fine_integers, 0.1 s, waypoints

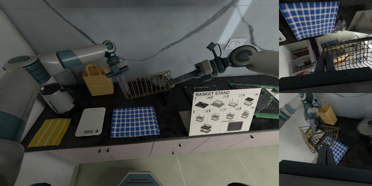R 529 -170 1199, 17 78 -60, 54 -59 -60, 3. L 530 70 1120, -62 -38 -69, 25 -93 28, 6. Base. Head 0 46. Camera 137 -3 1530, 69 0 -72, 0 -100 0
52924,-17046,119888,-21985,-5563,-5007,308,52994,7021,112029,25909,1982,-9953,566,0,0,0,-11,8011

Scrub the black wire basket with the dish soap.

52181,-18933,123289,-21895,-5398,-4336,0,53148,7234,111903,25898,2550,-9988,0,-14,73,7,-31,8005
